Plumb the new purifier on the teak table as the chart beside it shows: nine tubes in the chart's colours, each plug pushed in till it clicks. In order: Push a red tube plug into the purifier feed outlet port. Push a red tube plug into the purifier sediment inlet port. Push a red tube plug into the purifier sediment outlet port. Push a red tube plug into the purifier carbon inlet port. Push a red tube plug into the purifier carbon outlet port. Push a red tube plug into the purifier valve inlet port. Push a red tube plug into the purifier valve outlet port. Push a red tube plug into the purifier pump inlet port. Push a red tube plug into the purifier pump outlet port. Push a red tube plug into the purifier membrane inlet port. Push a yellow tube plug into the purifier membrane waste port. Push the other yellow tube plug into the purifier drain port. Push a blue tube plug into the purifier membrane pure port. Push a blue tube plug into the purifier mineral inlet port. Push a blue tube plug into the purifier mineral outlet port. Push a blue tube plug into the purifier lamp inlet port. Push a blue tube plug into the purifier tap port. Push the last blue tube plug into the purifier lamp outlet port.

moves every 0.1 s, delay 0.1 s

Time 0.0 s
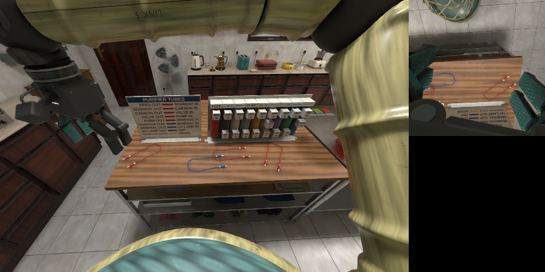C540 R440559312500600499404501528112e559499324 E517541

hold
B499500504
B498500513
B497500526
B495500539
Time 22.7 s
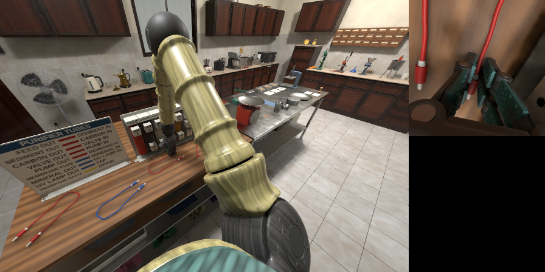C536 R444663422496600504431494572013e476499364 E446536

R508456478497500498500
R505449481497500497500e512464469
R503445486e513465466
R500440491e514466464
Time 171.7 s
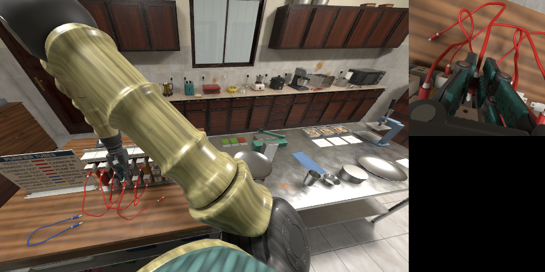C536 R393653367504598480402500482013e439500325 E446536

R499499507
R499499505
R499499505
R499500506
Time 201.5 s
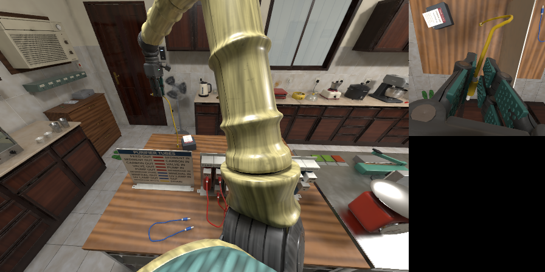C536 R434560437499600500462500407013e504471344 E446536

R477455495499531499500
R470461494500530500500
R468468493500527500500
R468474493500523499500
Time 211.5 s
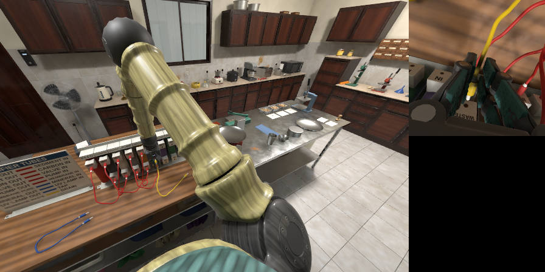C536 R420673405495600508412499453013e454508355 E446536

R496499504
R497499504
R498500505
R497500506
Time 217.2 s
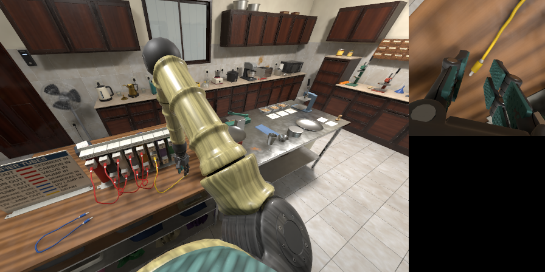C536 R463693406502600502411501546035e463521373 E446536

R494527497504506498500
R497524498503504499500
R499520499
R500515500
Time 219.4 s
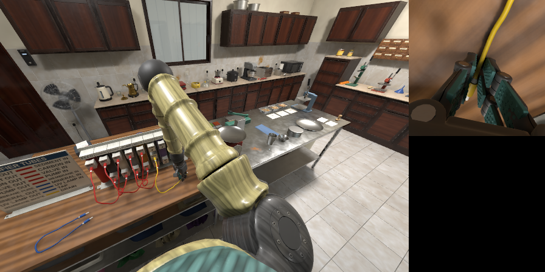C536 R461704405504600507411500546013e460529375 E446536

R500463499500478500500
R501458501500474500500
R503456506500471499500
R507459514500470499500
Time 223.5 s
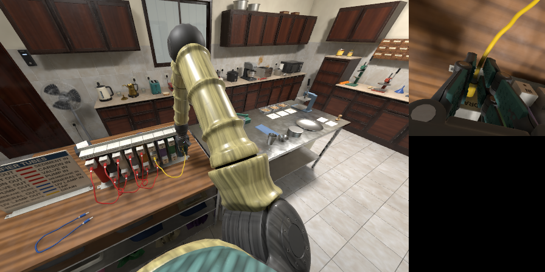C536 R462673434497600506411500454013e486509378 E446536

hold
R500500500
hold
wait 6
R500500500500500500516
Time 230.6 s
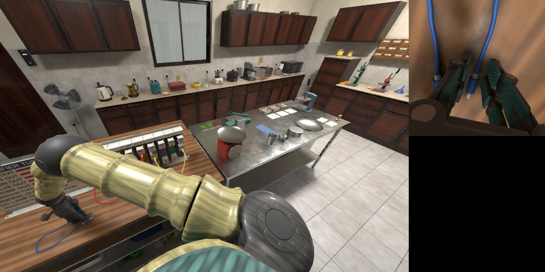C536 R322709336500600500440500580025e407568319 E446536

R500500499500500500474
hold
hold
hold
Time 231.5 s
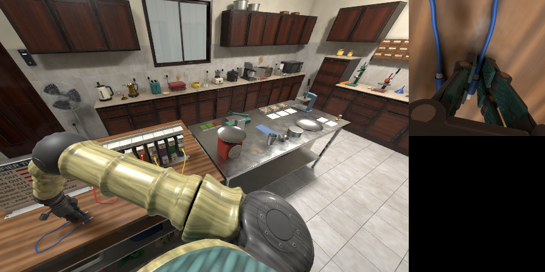C536 R321703336500600500440500580013e408562318 E446536

R498441497e508456499
R496434498e511454500
R496433498
R497433497499499499500
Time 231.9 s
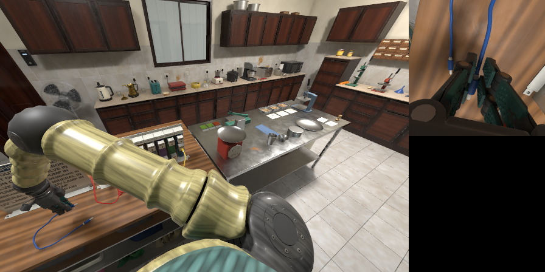C536 R320675335499600500440499580013e412541316 E446536

R498432497
R499432497500498499500e516459497
R501432498500497499500
R504432499499495499500
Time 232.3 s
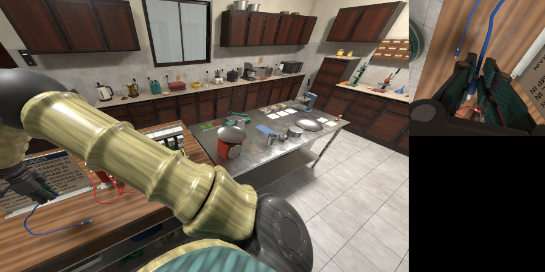C536 R319649334500600500438500579013e417527315 E446536

R506433500499493500500
R508432500499492500500e524464501
R510432500500491499500e525466502
R513433501500489499500
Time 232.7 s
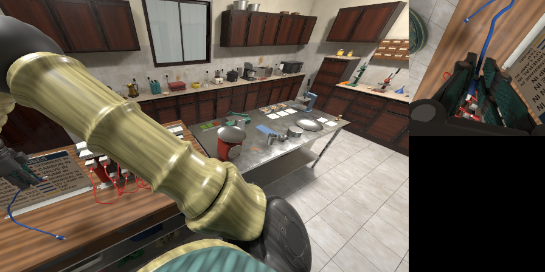C536 R323616334500600500429500570013e430506314 E446536

R515434501499487499500
R521436504499485499500
R527439508500484500500e537467511
R536446515500482500500e543467517
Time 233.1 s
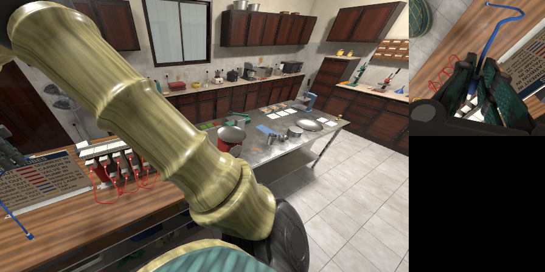C536 R332588336499600500415500553013e445490316 E446536

R545454521499482499500e546469520
R551466526499482499500e550472524
R556478530500483499500e552477527
R558489532500484499500e553482529
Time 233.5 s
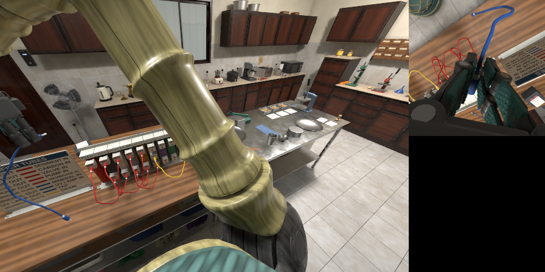C536 R350573345499600500405499531013e460480323 E446536

R559496534500485499500e552487530
R559500535500485499500e552491530
R559501535500485499500e552494530
R559501535500486499500e553497529
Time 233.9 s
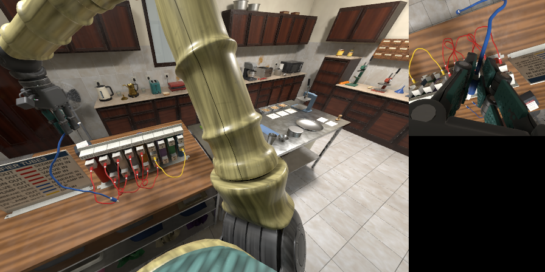C536 R378572362499600500400499505013e490473340 E446536

R559501535500486499500e554500527
R559502534500485499500e554503526
R559502534500485499500e555506525
R559502535500486499500e556509524
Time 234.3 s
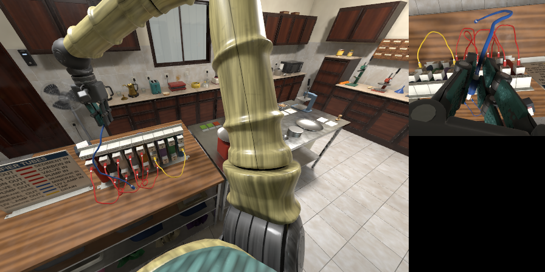C536 R404572377499600500401499483013e515474352 E446536

R559502535500486499500e556512522
R558505535500486499500e555516521
R555513534500486499500e551519521
R546529530500488498500e538522522
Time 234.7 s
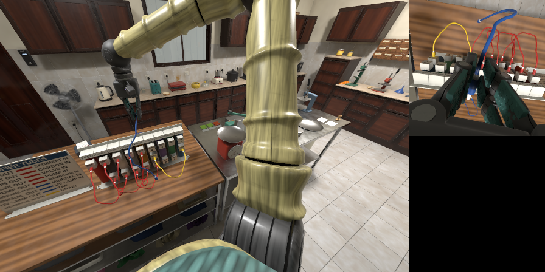C536 R426574391499600499406499465013e534478359 E446536

R533546526500490498500e522523523
R516559519501494499500e503522523
R502565511501497500500e487519522
R495567506e476518521
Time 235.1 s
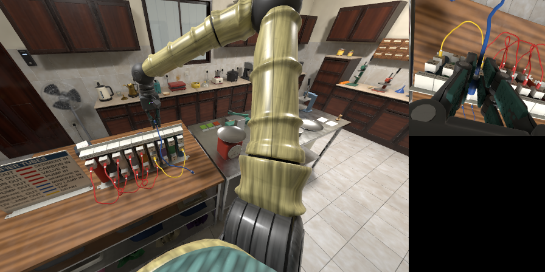C536 R437599401500600499412500453013e542490372 E446536

R492566504e471519520
R491566503e467521520
R488566502e463523520
R479562500e456524518
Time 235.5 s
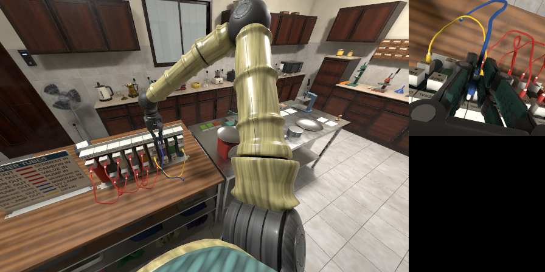C536 R434625403500600499412500453013e532497378 E446536

R472557497e451524514
R473548497e455523511
R477538499e464521509
R485526505e477518508
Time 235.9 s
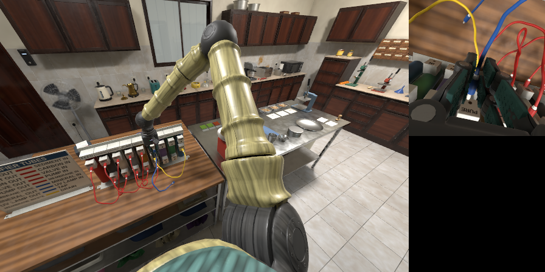C536 R422650402501600499412500453013e508509385 E446536

R491516510
R495507508
R498502502500500500500
hold
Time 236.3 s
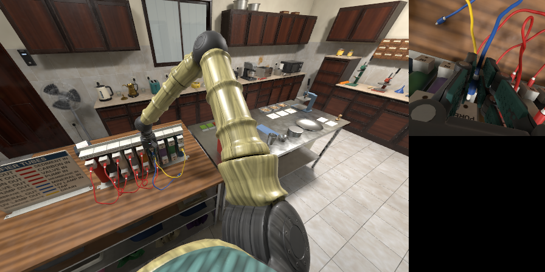C536 R419654405500600499412500453013e504513387 E446536

hold
hold
hold
hold
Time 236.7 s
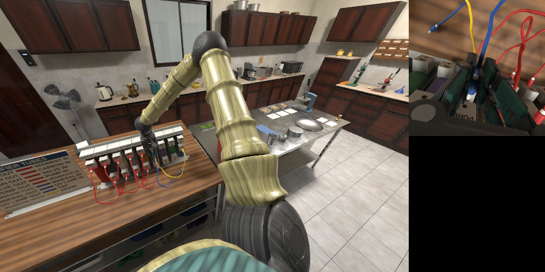C536 R419654405500600499412500453013e504513387 E446536

hold
hold
R499500502
R497500506
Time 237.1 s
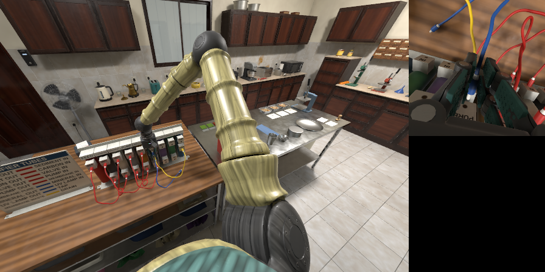C536 R419654406500600500412500453013e504513387 E446536

R497500506
R497500505
R497499505
R497499504
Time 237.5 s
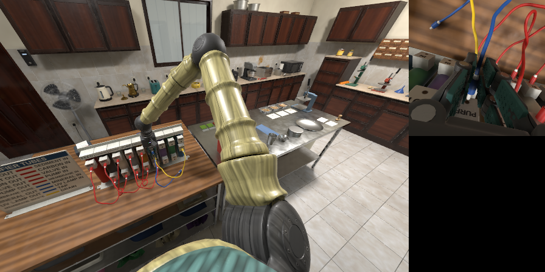C536 R418654408500600499412500453013e504514388 E446536

R497500505
R496500507
R495499510
R494499512
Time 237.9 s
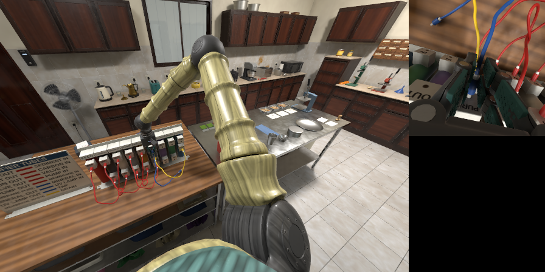C536 R417655411500600499412500453013e503515388 E446536

R495499509
hold
R498500502
R499500500e502500500
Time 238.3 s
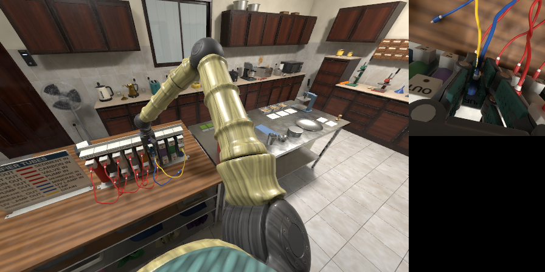C536 R415654413500600499412500453013e502517389 E446536

hold
hold
hold
hold
R499499500500500500517
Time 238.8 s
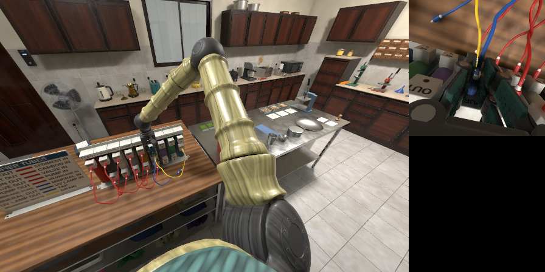C536 R415654413500600499412500453013e503517389 E446536

hold
hold
R500500499
R501493497
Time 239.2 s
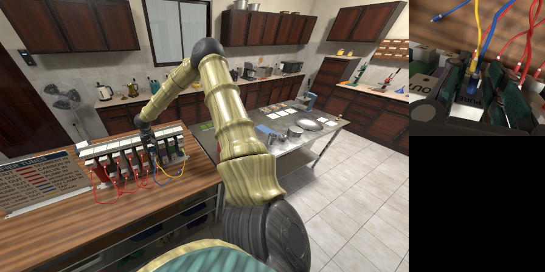C536 R415654413500600499412500453030e503517389 E446536

R503480495
R512471495500503500500
R526471497500508500500e530480493
R542480502500513500500e539482495
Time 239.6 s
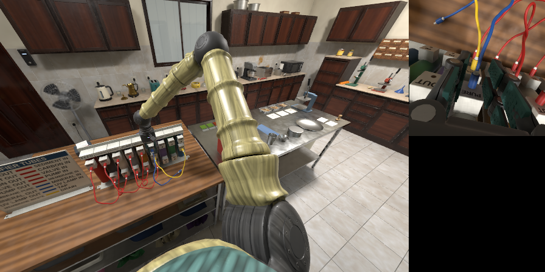C536 R419645411500600499410500456030e511510386 E446536

R556492509500518500500e544485495
R562502512500522500500e542488494
R562510512499525499500e536491494
R549525508499527499500e515498499
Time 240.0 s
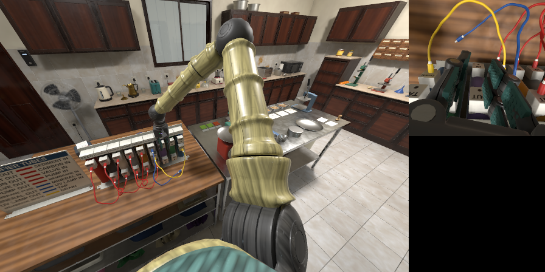C536 R443643416499600499401499484030e529504384 E446536

R528545503500527499500e484508506
R508559501500526499500e460516510
R496562499500523499500e450523512
R493558499501518499500e453527512
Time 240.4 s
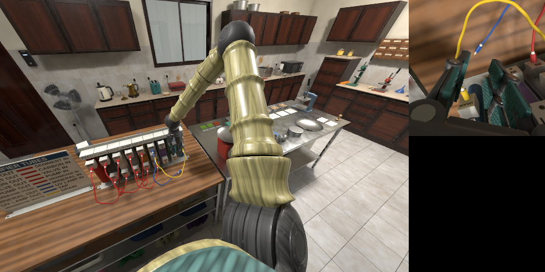C536 R454664418500600499403500524030e517511388 E446536

R495551500501513500500
R495541502501508501500
R495532503
R496521503500501500500
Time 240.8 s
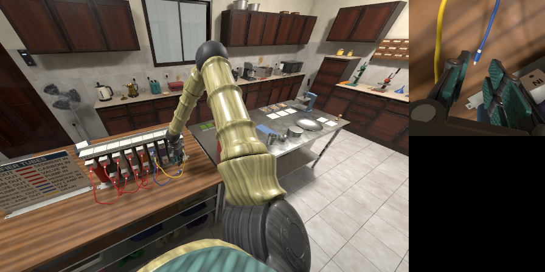C536 R451685418500600499409500541030e503523392 E446536

R499509501
hold
hold
hold
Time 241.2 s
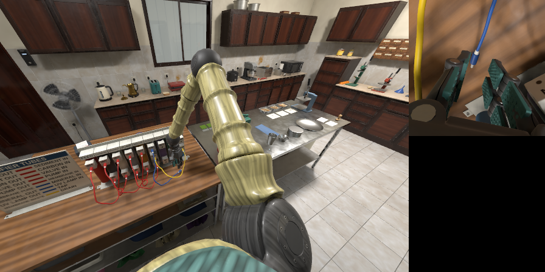C536 R451689419500600499409501541030e502525393 E446536

hold
hold
R499499500
hold
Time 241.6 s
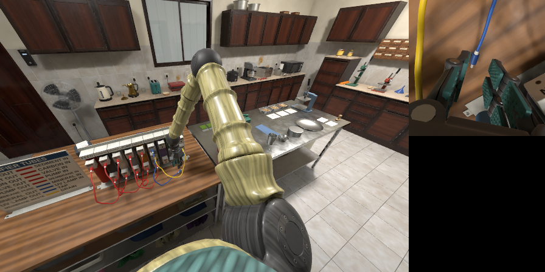C536 R451689419500600499409501541030e502525393 E446536

hold
hold
R500508496500496500506
R500516493500492500500e495511504
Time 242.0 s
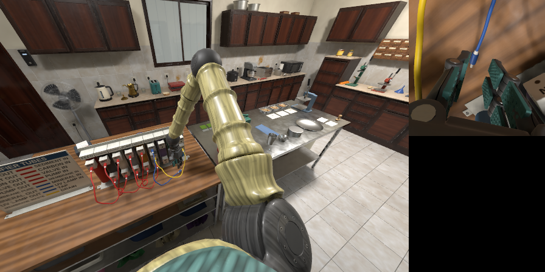C536 R451689419500600499408500540030e501526393 E446536

R500523491500490500500e492516505
R499526490500488501500e489518505
R499527491500490501500e488519505
R500524494501493500500e489519505
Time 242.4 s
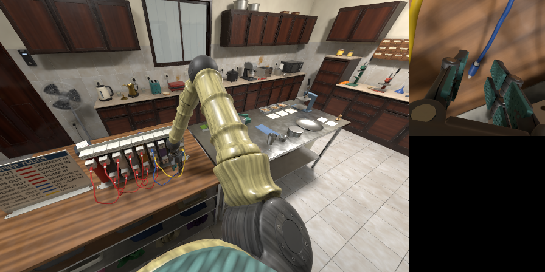C536 R451700415500600499403500525036e496533395 E446536

R501520496e492516504
R500515498e492512502
R500508499e496506501
Re499501500
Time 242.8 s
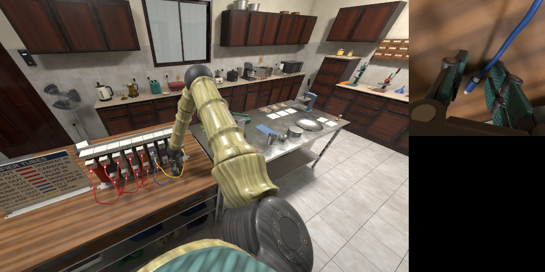C536 R451708414500600500402500521036e493538396 E446536

hold
hold
hold
hold
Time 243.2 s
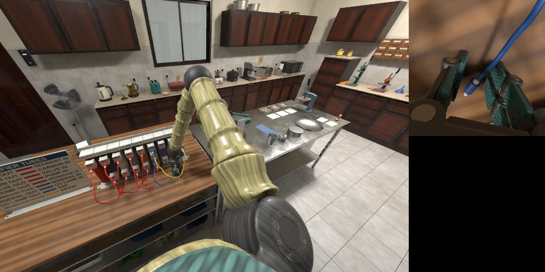C536 R451708414500600500402500521036e493539396 E446536

R499499500500500500464
hold
hold
hold
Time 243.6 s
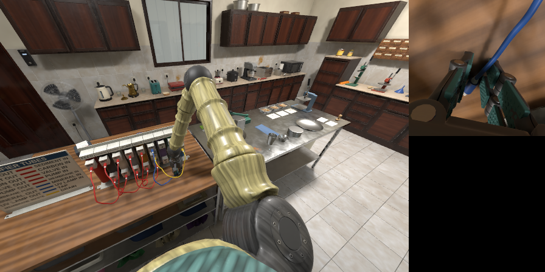C536 R451708414500600500402500521013e493539396 E446536

R500500499
hold
hold
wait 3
R501494500503493500500
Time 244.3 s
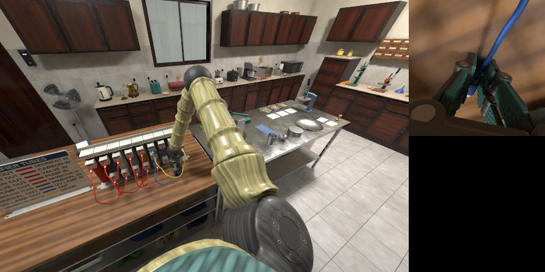C536 R451708414500600500402500521013e493538396 E446536

R501488501506487499500
R501484500508484499500
R501484499509483499500e460476474
R501484500509483499500e451478467
